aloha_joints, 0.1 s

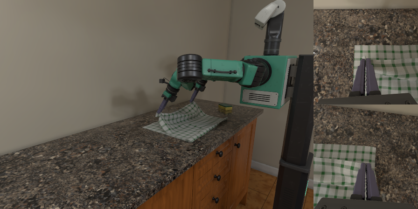R joints 99 50 -110 117 63 -67 -107, 541 -147 105, 44 0 -90, 2 -100 0, 2. L joints 104 60 -119 124 53 -65 -98, 531 206 103, 51 7 -86, 13 -99 -1, 2. Torso joints 829. Camera -171 1014 405, 65 -72 -24, -75 -67 0
[1.809, 1.046, -2.081, 2.158, 0.934, -1.128, -1.702, 0.03, 1.720, 0.876, -1.916, 2.040, 1.099, -1.162, -1.859, 0.03, 0.829]

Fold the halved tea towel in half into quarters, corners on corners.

[1.735, 1.019, -2.105, 2.084, 0.825, -1.056, -1.655, 0.03, 1.662, 0.812, -1.928, 1.931, 1.076, -1.098, -1.878, 0.03, 0.829]
